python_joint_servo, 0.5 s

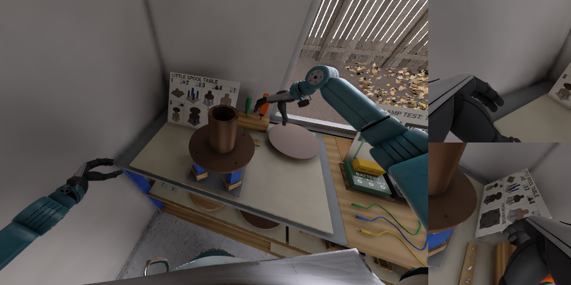R joints 67 45 -49 72 80 -69 -24, 596 -297 237, -1 2 -100, 76 65 0, 96, tips 15 -21 118, 21 115 119, 4 115 120. L joints -19 56 -2 120 4 -31 118, 456 344 156, 58 -58 -57, -71 -71 0, 57, tips 15 -11 124, 21 -83 125, 4 -83 125. Torso joints 371. Base. Head -6 48. Camera 126 -9 626, 66 -7 -74, -10 -99 0
right.servo_j([1.168, 0.780, -0.848, 1.263, 1.401, -1.211, -0.417])
right.gripper.move(0.096)
right.move_thumb(0.015, -0.021, 0.118)
right.move_index(0.021, 0.115, 0.119)
right.move_middle(0.004, 0.115, 0.120)
left.servo_j([-0.333, 0.976, -0.032, 2.102, 0.077, -0.537, 2.063])
left.gripper.move(0.057)
left.move_thumb(0.015, -0.011, 0.124)
left.move_index(0.021, -0.083, 0.125)
left.move_middle(0.004, -0.083, 0.125)
torso.move(0.371)
base.move(0.000, 0.000, 0.000)
head.move(-0.101, 0.840)

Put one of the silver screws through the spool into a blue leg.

right.servo_j([1.166, 0.785, -0.846, 1.269, 1.402, -1.212, -0.415])
right.move_index(0.021, 0.115, 0.118)
left.servo_j([-0.338, 0.973, -0.028, 2.108, 0.073, -0.540, 2.063])
left.move_thumb(0.016, -0.010, 0.124)
left.move_index(0.021, -0.082, 0.125)
base.move(0.046, -0.007, 0.166)
head.move(-0.098, 0.840)
